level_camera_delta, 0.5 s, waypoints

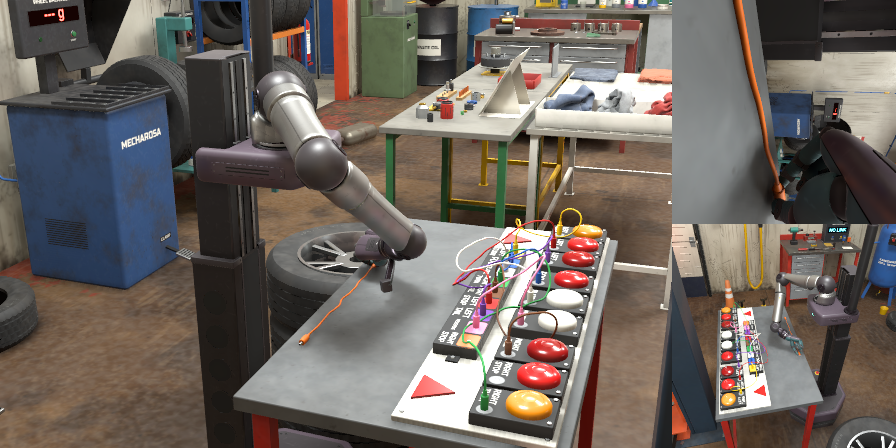R 79 754 1875, 20 63 75, -92 -14 37, 1, tips 10 35 125, 15 60 127, 7 43 74, -10 40 66, -21 39 60. Base. Camera 764, -1 33 94, 100 2 0

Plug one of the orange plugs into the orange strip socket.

R501483501499500500499t507526489i505473487m500500496r500500495l501501495 B500500500
